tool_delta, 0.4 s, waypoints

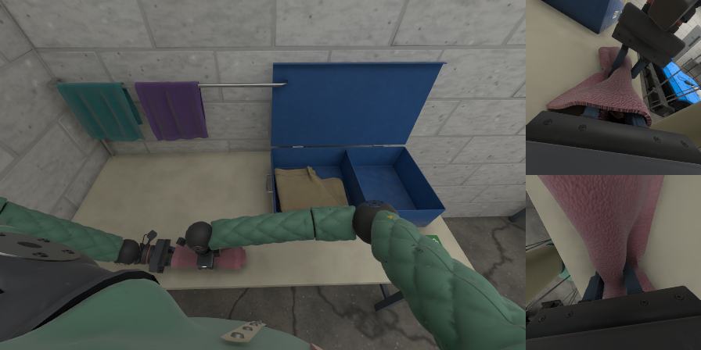R -189 842 300, 0 100 0, -3 0 100, 31. L -276 828 308, 95 31 3, 11 -25 -96, 34. Base. Head 20 49. Camera 860, 0 76 65, 100 0 0

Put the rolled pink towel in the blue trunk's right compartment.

R500500501500500500498 L495499464500500500500 B500500500
